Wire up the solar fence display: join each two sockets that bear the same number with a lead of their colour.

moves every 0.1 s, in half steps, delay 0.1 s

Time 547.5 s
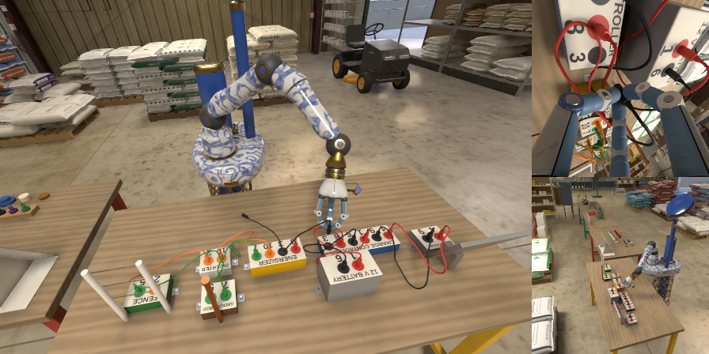C537 R543642377487583445482444419007t500491644i512505646m488505645e501541455

R500544498t500503498i489495495m511496495
R500532498
R500520498
Rt500502499
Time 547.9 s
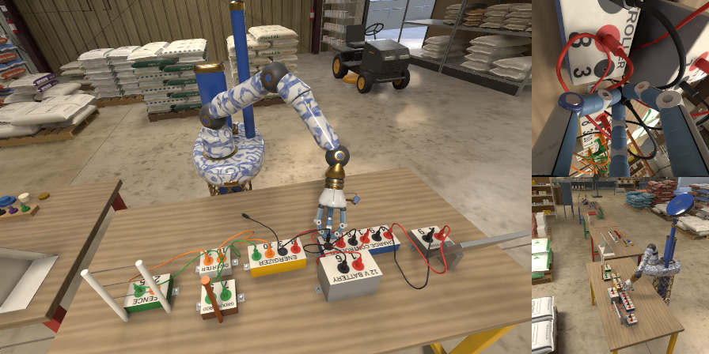C537 R543650376487582444483443420007t500492643i512504646m488504646e505547455

R500502500
hold
hold
hold
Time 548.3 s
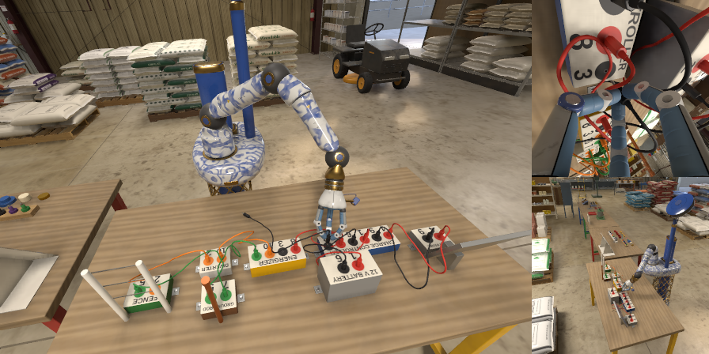C537 R543651376487582444483443420007t500492643i512504646m488504646e506548455

hold
hold
hold
hold
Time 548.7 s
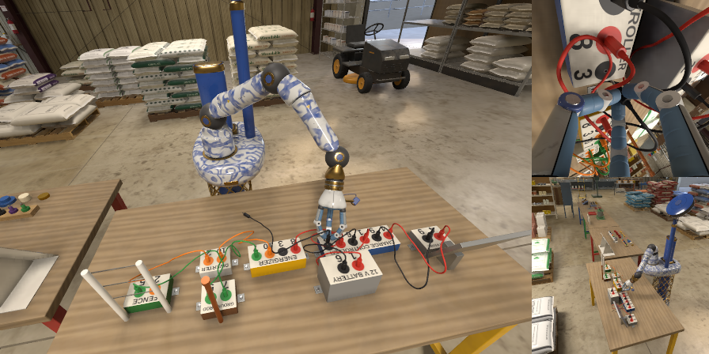C537 R543651376487582444483443420007t500492643i512504646m488504646e506548455

hold
R507500491498500500500
R513502484
R510510488
